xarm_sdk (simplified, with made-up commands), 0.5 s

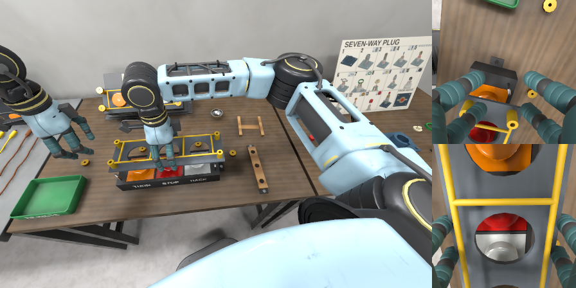R 429 -10 127, 0 1 -100, 95 -31 0, 97, tips 18 -56 132, 19 57 132, -19 57 132, -19 -56 132. L 498 193 183, 0 -1 -100, 100 -4 0, 36, tips 18 26 131, 19 -26 131, -19 -26 131, -19 25 131. Base. Camera 122 -28 530, 54 -25 -80, -41 -91 0
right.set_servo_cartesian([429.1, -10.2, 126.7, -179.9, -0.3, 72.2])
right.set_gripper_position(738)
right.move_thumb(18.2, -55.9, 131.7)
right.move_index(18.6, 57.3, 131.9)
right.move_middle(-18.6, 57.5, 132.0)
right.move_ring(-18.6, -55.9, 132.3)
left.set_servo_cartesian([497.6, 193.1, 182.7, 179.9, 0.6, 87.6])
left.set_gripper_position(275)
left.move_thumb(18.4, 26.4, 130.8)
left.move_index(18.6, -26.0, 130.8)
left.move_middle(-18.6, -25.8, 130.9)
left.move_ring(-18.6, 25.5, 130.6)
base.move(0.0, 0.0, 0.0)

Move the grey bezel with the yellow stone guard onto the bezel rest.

right.set_servo_cartesian([452.5, -151.3, 137.5, -179.9, -0.2, 72.6])
right.set_gripper_position(624)
right.move_thumb(18.1, -20.3, 131.3)
right.move_index(18.6, 2.3, 126.3)
right.move_middle(-18.6, 1.6, 126.8)
right.move_ring(-18.6, -3.2, 126.6)
left.set_servo_cartesian([461.8, 98.0, 175.4, 180.0, 0.4, 81.1])
left.set_gripper_position(470)
left.move_thumb(18.4, 39.3, 130.8)
left.move_index(18.6, -39.0, 130.8)
left.move_middle(-18.6, -38.7, 130.9)
left.move_ring(-18.6, 39.4, 130.5)
